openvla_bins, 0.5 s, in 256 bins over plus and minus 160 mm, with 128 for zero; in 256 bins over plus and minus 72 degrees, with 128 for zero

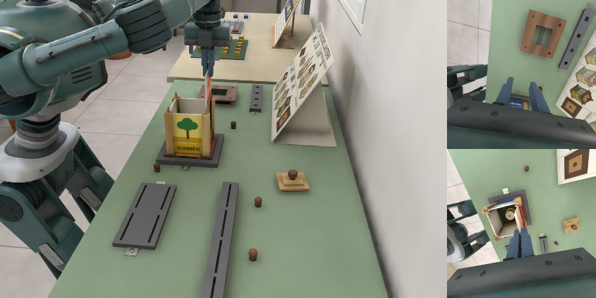R -40 -202 1093, -1 86 50, 99 6 -9, 3. L -81 -315 1340, -1 86 51, 99 6 -9, 34. Base. Camera 621, 1 -86 -51

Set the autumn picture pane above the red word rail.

127 136 132 128 128 128 0 128 128 128 128 128 128 78 128 128 128
